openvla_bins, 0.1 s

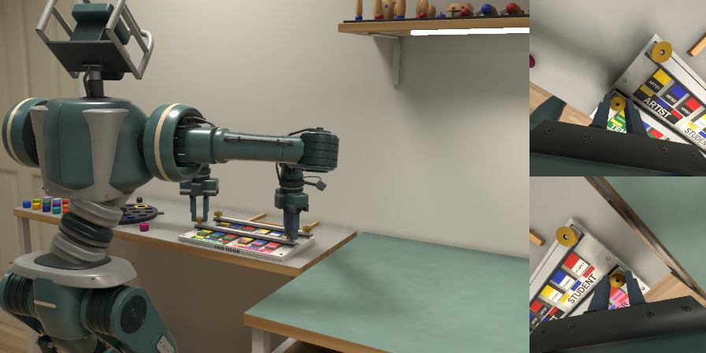R 73 158 1566, 0 98 19, 43 17 -89, 26. L -198 125 1724, -1 98 19, 99 3 -11, 24. Base. Camera 514, 1 -98 -19

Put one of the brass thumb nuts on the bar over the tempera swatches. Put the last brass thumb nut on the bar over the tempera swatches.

128 128 128 127 173 137 0 128 128 128 127 173 136 0 128 128 128
